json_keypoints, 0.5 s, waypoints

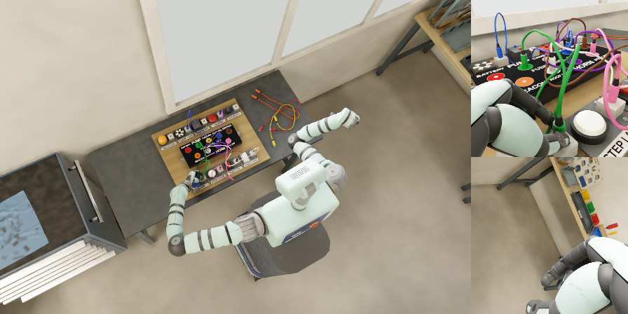R 269 -520 1059, -25 -4 -97, 17 -99 0, 11, tips 13 23 104, 13 55 105, 5 37 62. L 425 274 875, -19 -65 -74, -95 31 -3, 0, tips 16 -32 104, 15 -51 106, 6 -38 52. Base. Camera -60 484 2694, 26 -22 -94, -47 -88 7
{"right": {"points": [299.4, -515.2, 1174.8, 266.5, -505.1, 1058.8, 271.6, -535.3, 1058.8], "thumb": [13.0, 22.7, 104.2], "index": [13.1, 55.3, 104.9], "middle": [5.5, 36.5, 62.2]}, "left": {"points": [447.8, 352.0, 963.2, 416.0, 277.1, 874.4, 435.0, 270.9, 875.1], "thumb": [15.8, -32.5, 103.7], "index": [15.3, -51.4, 105.8], "middle": [5.8, -37.8, 52.4]}, "base": [0.0, 0.0, 0.000]}

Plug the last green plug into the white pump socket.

{"right": {"points": [300.3, -514.2, 1175.0, 267.4, -504.4, 1059.0, 272.5, -534.5, 1059.0], "thumb": [12.7, 22.9, 104.0], "index": [12.6, 55.9, 104.7], "middle": [5.5, 36.6, 62.2]}, "left": {"points": [448.1, 351.2, 961.3, 415.6, 276.9, 872.4, 434.6, 270.7, 872.9], "thumb": [15.5, -53.5, 94.2], "index": [17.1, -27.1, 94.6], "middle": [5.8, -37.9, 52.4]}, "base": [0.0, 0.1, 0.000]}
